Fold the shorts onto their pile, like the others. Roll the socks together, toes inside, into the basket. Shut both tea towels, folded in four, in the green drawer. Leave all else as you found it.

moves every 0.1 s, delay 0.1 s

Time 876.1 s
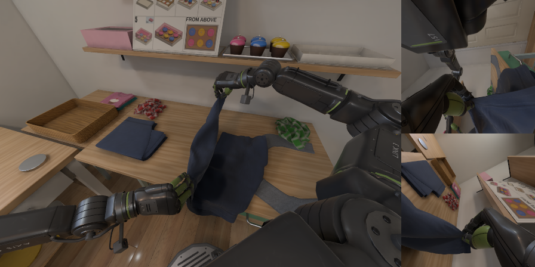C543 R522573386489585551412467535000t516540625i521553626m504552626r487547622l473549610e607551308 L491597294556540573418538542000t515461625i521447626m504450625r487453622l473451609e378561243 E474543

R510502496501500501500 L506500497503502503500
R520504493502500502500 L511502495506504505500
R525505492502501503500 L515503494508505507500
R525506492 L516503493508505507500
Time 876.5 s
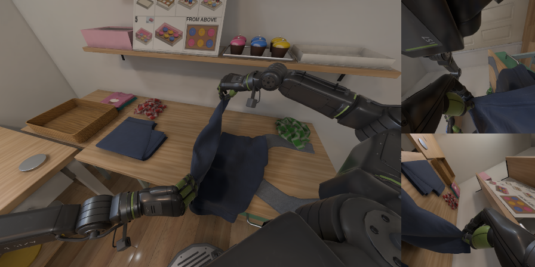C543 R528574384487584553413465535000t516540625i521553626m504552626r487547622l473549610e610552304 L495598293556539573417531547000t515461625i521447626m504450625r487453622l473451609e380563245 E474543

R525506492501500502500 L515503493507504507500
R524506492502500503500 L514503493507504507500
R524506491502500503500 L514503494507505506500
R524506492501500502500 L514502495507505506500
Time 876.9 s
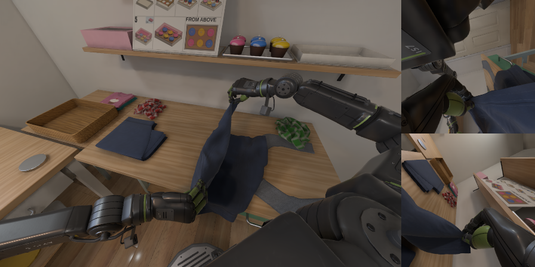C543 R538578382484582555415461534000t516540625i521553626m504552626r487547622l473549610e617554295 L501600290557537573418517555000t515461625i521447626m504450625r487453622l473451609e382573247 E474543

R524506492501500502500 L515503495507504507500
R524506492502501503500 L515503494507504507500
R524506492502501503500e509507478 L514502494507505507500e513505515
R524506492501500502500 L513503494508505507500e512501516
